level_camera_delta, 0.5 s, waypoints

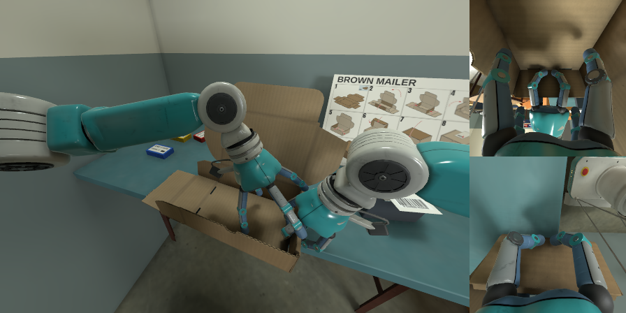R 128 320 185, -24 96 14, -88 -16 -44, 18, tips 0 -15 119, 14 0 119, 0 16 119, -14 0 119. L 80 259 199, 46 87 -19, -30 35 89, 126, tips 0 73 123, 73 0 123, 0 -73 124, -73 0 123. Base. Head 21 35. Camera 1118, 0 57 82, 100 0 0

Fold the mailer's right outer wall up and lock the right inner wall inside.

R509500501500497500503t500498501i497500499m500500500r500500500 L510507500500497499500t500499500i500500500m500500499r501500500 B500500500 E500500
